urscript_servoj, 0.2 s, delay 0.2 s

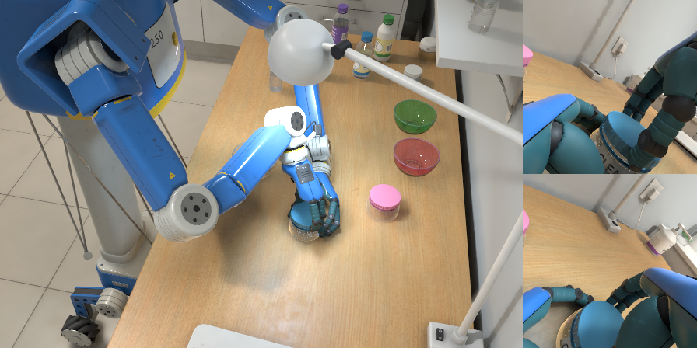R joints 38 35 -60 109 -163 112 -63, 492 -145 61, 0 1 -100, 59 -80 -1, 67, tips 14 7 124, 21 88 125, 4 89 125. L joints 58 20 -107 61 52 36 97, 491 -141 22, -41 -87 -26, -90 43 0, 71, tips 15 -6 124, 21 -91 125, 4 -92 125. Torso joints 628. Camera 559 -956 1002, -15 69 -71, 98 22 0
servoj([0.6588, 0.6168, -1.0466, 1.9109, -2.8390, 1.9589, -1.1072]) # right
rq_move(78) # right
set_thumb([0.014, 0.007, 0.124]) # right
set_index([0.021, 0.088, 0.125]) # right
set_middle([0.004, 0.089, 0.125]) # right
servoj([1.0045, 0.3475, -1.8601, 1.0608, 0.9139, 0.6222, 1.6993]) # left
rq_move(67) # left
set_thumb([0.015, -0.006, 0.124]) # left
set_index([0.021, -0.091, 0.125]) # left
set_middle([0.004, -0.092, 0.125]) # left
set_torso([0.628])

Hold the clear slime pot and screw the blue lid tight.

servoj([0.9743, 0.5560, -1.2576, 1.5822, -2.1569, 2.0490, -0.1920]) # right
rq_move(117) # right
set_thumb([0.019, 0.040, 0.119]) # right
set_index([0.020, 0.066, 0.123]) # right
set_middle([0.004, 0.078, 0.125]) # right
servoj([1.0039, 0.3489, -1.8581, 1.0641, 0.9161, 0.6181, 1.6967]) # left
rq_move(107) # left
set_thumb([0.017, -0.037, 0.120]) # left
set_index([0.020, -0.069, 0.124]) # left
set_middle([0.004, -0.080, 0.124]) # left
